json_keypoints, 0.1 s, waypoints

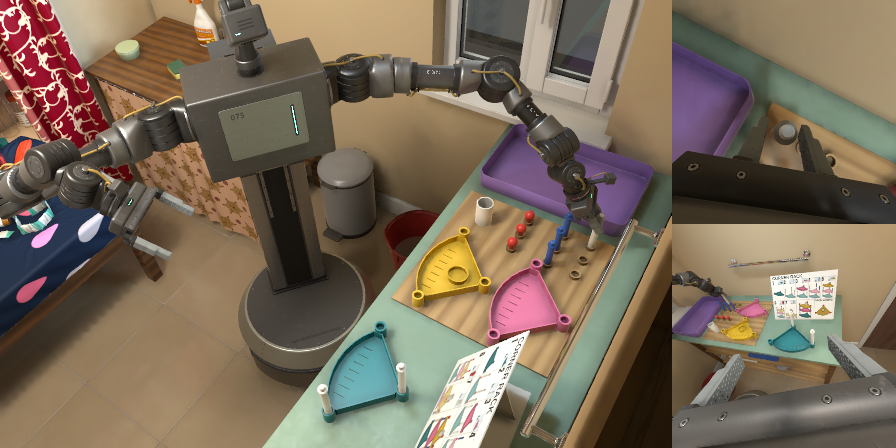R 488 -247 529, 42 74 -53, 87 -49 0, 110. L 485 819 117, 34 45 -82, 80 -59 0, 40. Base. Camera 1391 -64 1444, -66 11 -75, 27 96 -10
{"right": {"points": [438.5, -335.5, 593.3, 431.9, -215.1, 529.4, 545.0, -279.2, 529.3]}, "left": {"points": [444.3, 764.0, 215.7, 508.8, 800.8, 116.8, 460.7, 836.3, 116.7]}, "base": [0.0, 0.0, 0.000]}

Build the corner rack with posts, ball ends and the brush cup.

{"right": {"points": [438.4, -335.2, 593.4, 431.8, -214.8, 529.6, 544.9, -278.9, 529.5]}, "left": {"points": [443.4, 764.5, 205.3, 508.2, 801.3, 106.6, 460.3, 837.0, 106.5]}}
